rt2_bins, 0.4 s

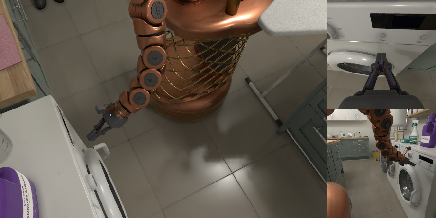R 644 418 739, 87 10 -48, 12 -99 0, 0. Camera 593 853 1673, -20 -40 -89, -89 45 0

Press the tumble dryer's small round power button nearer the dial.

0 155 127 140 129 116 123 254
